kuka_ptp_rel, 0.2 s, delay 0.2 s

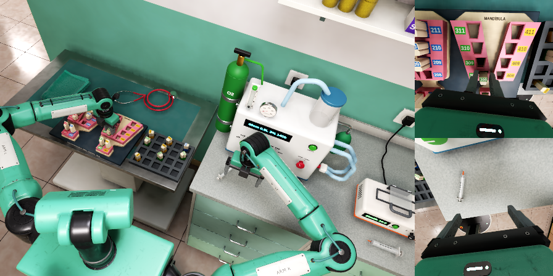R joints 105 55 -88 113 -77 99 -121, 512 -264 257, 0 0 -100, 0 -100 0, 110. L joints 92 58 -102 96 90 -79 27, 602 369 68, 0 -1 -100, -19 -98 1, 25. Torso joints 529. Camera -79 -243 1248, 57 13 -81, 36 -93 11

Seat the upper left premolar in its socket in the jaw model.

R: PTP_REL {A1 -0.28, A2 0.07, A3 -0.15, A4 0.10, A5 -0.29, A6 -0.29, A7 -0.04}
L: PTP_REL {A1 0.87, A2 -1.43, A3 0.30, A4 -0.08, A5 0.73, A6 -0.96, A7 -1.75}
SET_torso({t1 3.1})
